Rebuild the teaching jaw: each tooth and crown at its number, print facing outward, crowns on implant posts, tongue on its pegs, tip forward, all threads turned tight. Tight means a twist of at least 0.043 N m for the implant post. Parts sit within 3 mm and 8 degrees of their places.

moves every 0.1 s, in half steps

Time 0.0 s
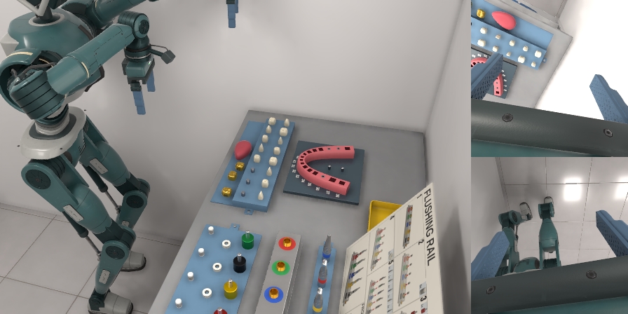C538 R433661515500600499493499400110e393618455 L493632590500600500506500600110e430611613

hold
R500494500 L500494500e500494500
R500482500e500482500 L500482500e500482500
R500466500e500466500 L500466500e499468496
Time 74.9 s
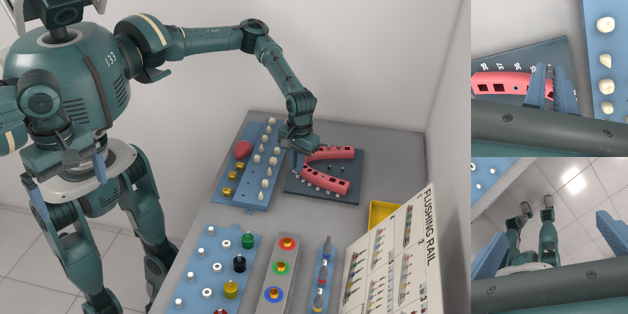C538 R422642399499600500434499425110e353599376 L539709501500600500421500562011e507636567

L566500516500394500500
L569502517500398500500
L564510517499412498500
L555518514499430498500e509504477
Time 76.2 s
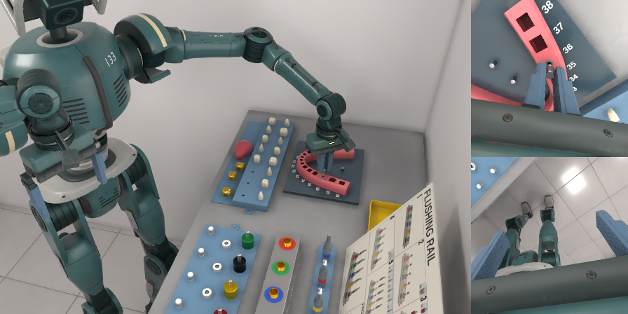C538 R422642399499600500434499425110e353599376 L558715505500600500405500469011e510640559

L500506500
L501510502
L501512502
L500512500
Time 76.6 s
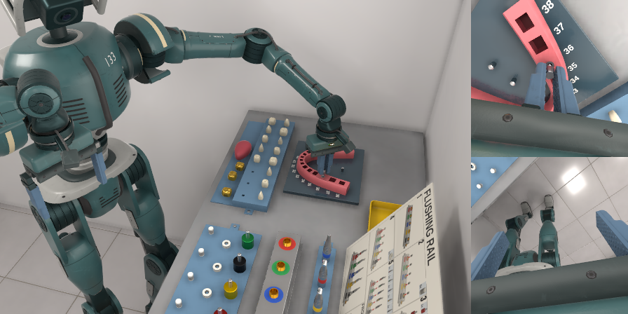C538 R422642399499600500434499425110e353599376 L558717506500600500405500469011e510640559

L500512500
L498512501
L498508501
hold
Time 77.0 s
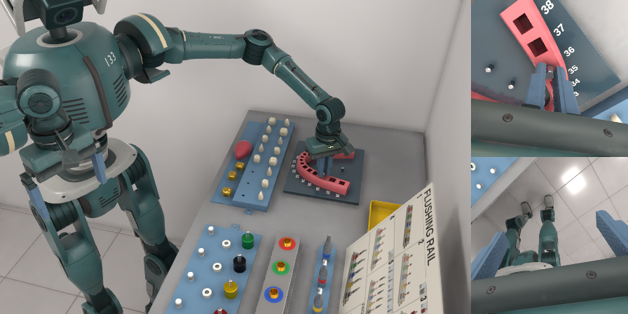C538 R422642399499600500434499425110e353599376 L558718506500600500405500469011e510641559

hold
L500504500500544500500
L500502500500590500500
L500502500500610500500
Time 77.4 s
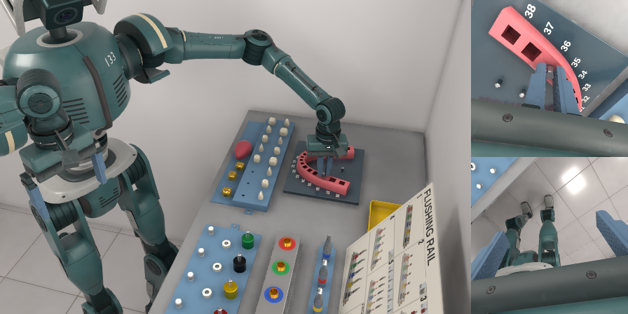C538 R422642399499600500434499425110e353599376 L558718506500600500400500500011e510641559

L500502500500610500500
L500502500500610500500e502494499
L500502500500610500500
L500502500502610499500
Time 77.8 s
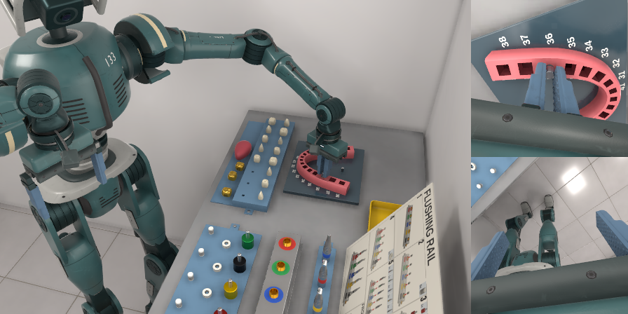C538 R422642399499600500434499425110e353599376 L558718506500600500432500573011e510641559

L500502500500610500500
L500502500500610500500
L500502500500610500500e500494500
L500502500500610500500
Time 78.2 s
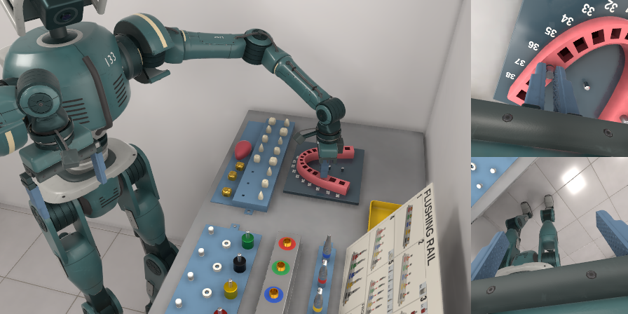C538 R422642399499600500434499425110e353599376 L558718506500600500506500600011e510641559

L500502500500610500500
L500502500502610499500
L500502500500610500500
L500502500500610500500
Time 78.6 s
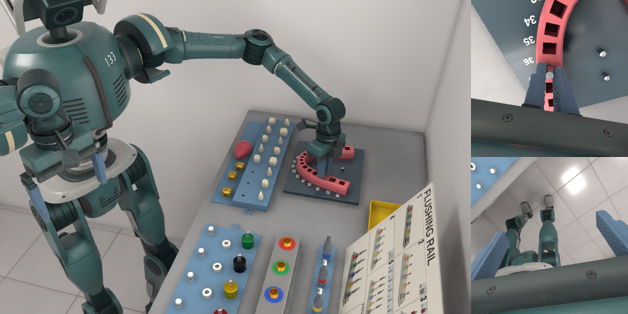C538 R422642399499600500434499425110e353599376 L558718506500600500583500556011e510641559

L500502500500610500500e500496500
L500502500500610500500
L500502500500610500500
L500502500502610499500
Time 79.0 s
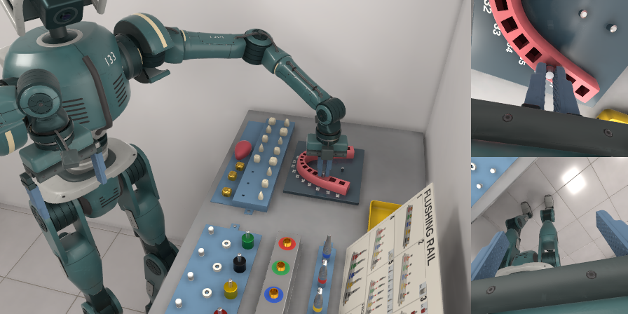C538 R422642399499600500434499425110e353599376 L558719506500600500598500479011e510641558

L500502500502610499500e500496500
L500502500500610500500
L500502500500610500500
L500502500500610500500
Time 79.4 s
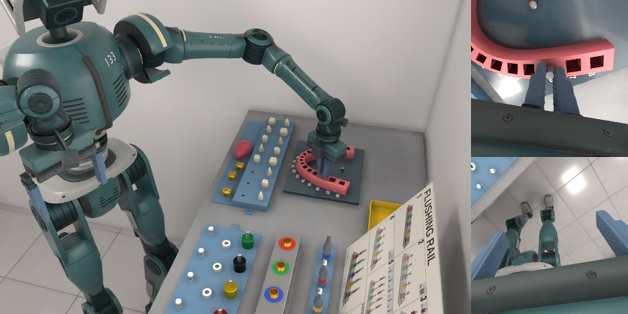C538 R422642399499600500434499425110e353599376 L558719506500600500552500414011e510641558

L500502500500610500500e500496500
L500502500500610500500
L500502500500610500500
L500502500500610500500
